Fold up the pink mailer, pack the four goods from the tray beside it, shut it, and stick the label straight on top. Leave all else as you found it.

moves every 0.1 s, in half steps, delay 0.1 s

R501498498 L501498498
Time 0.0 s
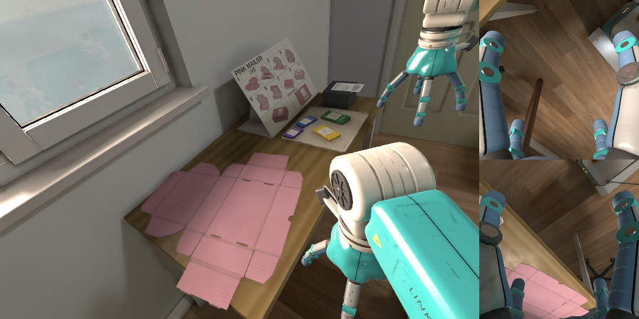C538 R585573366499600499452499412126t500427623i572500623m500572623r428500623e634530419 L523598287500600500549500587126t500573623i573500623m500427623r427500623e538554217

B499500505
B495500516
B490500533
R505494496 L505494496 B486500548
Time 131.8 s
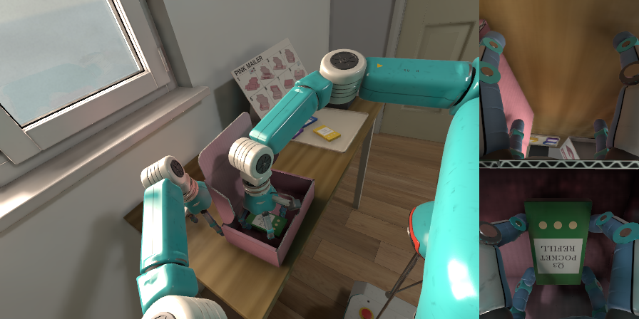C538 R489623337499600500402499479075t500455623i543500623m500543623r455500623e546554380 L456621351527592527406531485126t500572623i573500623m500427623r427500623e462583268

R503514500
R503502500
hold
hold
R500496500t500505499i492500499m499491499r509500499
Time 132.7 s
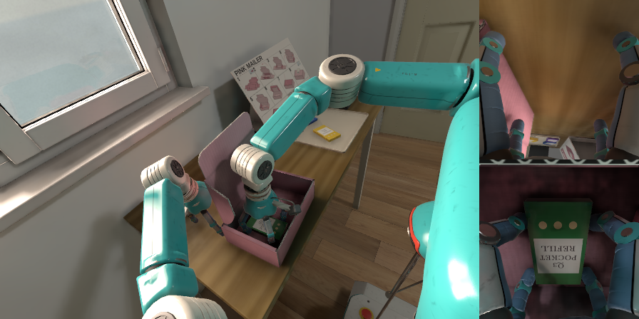C538 R489627337499600500402499479079t500453623i545500623m500545623r453500623e546557380 L456621351527592527406531485126t500572623i573500623m500427623r427500623e462583268

Rt500492500i509500500m500509500r493500500
Rt500487500i515500500m500516500r485500500
Rt500491500i512500500m500512500r490500500
Rt500496500
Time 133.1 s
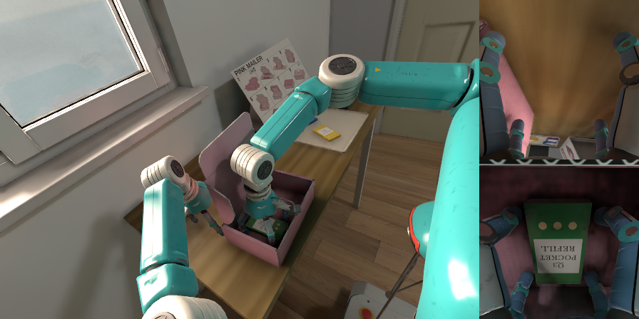C538 R489627337499600500402499479105t500440623i558500623m500559624r441500624e546557380 L456621351527592527406531485126t500572623i573500623m500427623r427500623e462583268

Ri502500500
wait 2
R501492498
R501480498
R501460498
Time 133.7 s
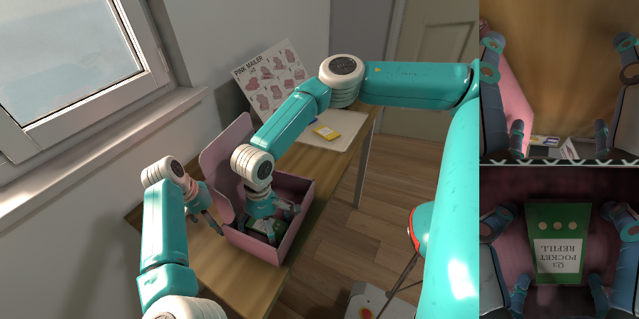C538 R489626337499600500402499479106t500440623i560500623m500560623r440500624e546557380 L456621351527592527406531485126t500572623i573500623m500427623r427500623e462583268

R503442500
R512428504
R529414511e524444522
R557426523
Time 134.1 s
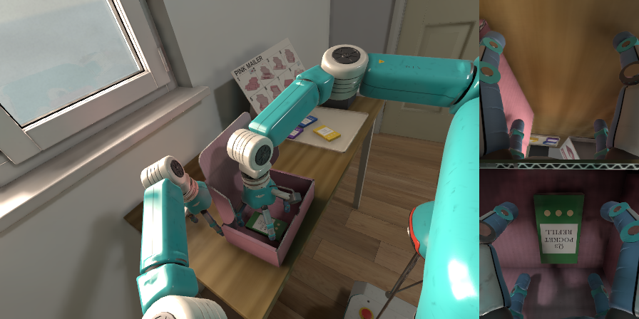C538 R490615337499600500402499479106t500440623i560500623m500560623r440500624e547551381 L456621351527592527406531485126t500572623i573500623m500427623r427500623e462583268

R591458538
R608486555
R605496573e582480588
R592498588
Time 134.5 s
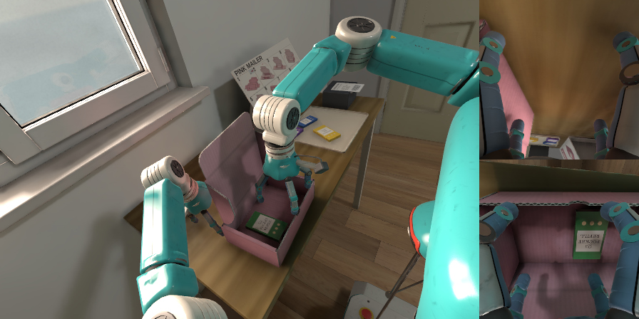C538 R507605346498600500402498479106t500440623i560500623m500560623r440500624e560542396 L456621351527592527406531485126t500572623i573500623m500427623r427500623e462583268

R579498600
R567502609500502497500
R563502611501506498500
R562504610500514500500e602502546
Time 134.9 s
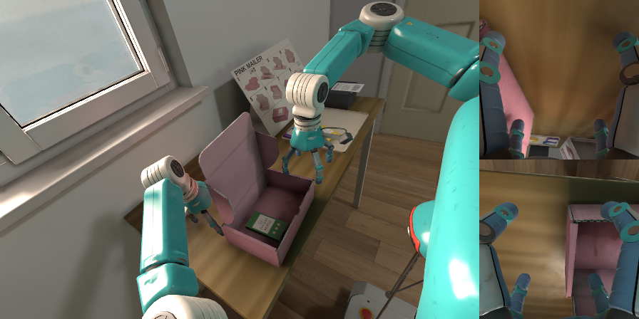C538 R525605367499600500402499479106t500440623i560500623m500560623r440500624e581541413 L456621351527592527406531485126t500572623i573500623m500427623r427500623e462583268

R559506611500522500500
R556510614501528498500
R554512614501534498500
R553512616500538500500
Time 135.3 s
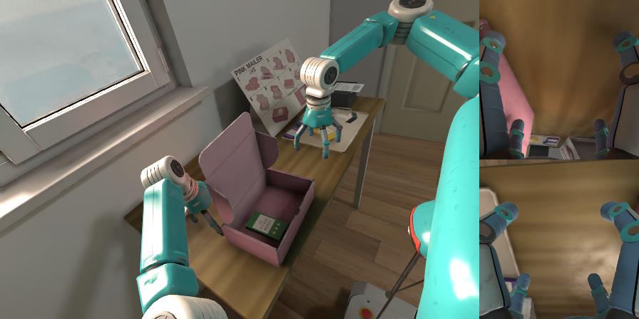C538 R539608396499600500400499498106t500440623i560500623m500560623r440500624e608543423 L456621351527592527406531485126t500572623i573500623m500427623r427500623e462583268

R554512614500540500500
R551512608500536500500e563504501
R545510596500532500500
R536506577501526498500
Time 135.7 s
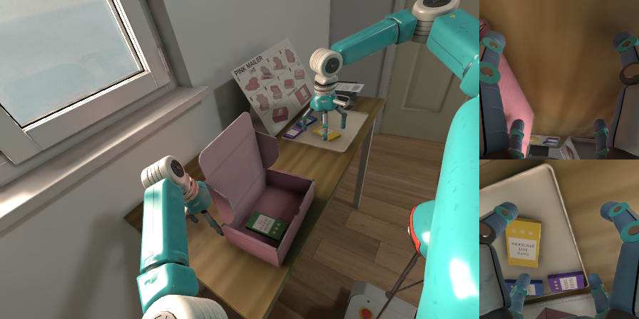C538 R549611418499600500403499523106t500440623i560500623m500560623r440500624e621545424 L456621351527592527406531485126t500572623i573500623m500427623r427500623e462583268

R528504557501520498500
R517500534502512501500
R506498512
R502498501
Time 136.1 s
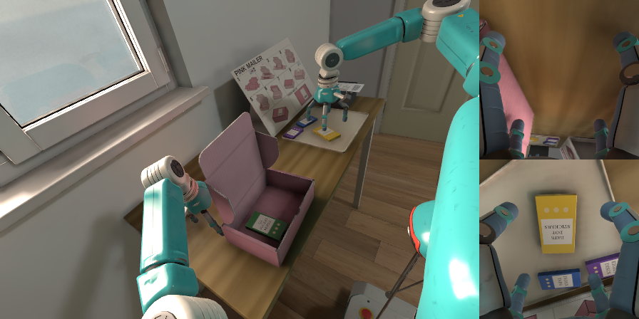C538 R555612431499600500407499538106t500440623i560500623m500560623r440500624e627546424 L456621351527592527406531485126t500572623i573500623m500427623r427500623e462583268

hold
hold
R500514497500496500500t500505500i496500500m500496500r504500500
R501530496501492498500
